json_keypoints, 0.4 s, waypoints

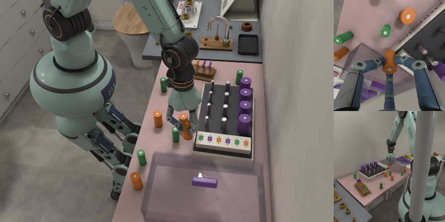R 415 -254 124, 8 -15 -99, 98 18 5, 23, tips 0 -19 146, 18 10 146, -16 10 146. Base. Camera 499 -810 814, -17 65 -74, 98 18 -7
{"arm": {"points": [405.2, -235.4, 242.7, 393.6, -257.4, 123.4, 435.8, -249.8, 125.6], "thumb": [0.0, -19.2, 146.0], "index": [18.1, 10.1, 146.0], "middle": [-15.8, 9.6, 145.9]}, "base": [0.0, 0.0, 0.000]}

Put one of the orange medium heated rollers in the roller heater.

{"arm": {"points": [513.6, -166.4, 293.0, 509.5, -187.1, 174.1, 536.9, -182.2, 175.5], "thumb": [0.0, -9.3, 141.5], "index": [4.7, 2.7, 139.3], "middle": [-3.4, 2.0, 138.9]}}
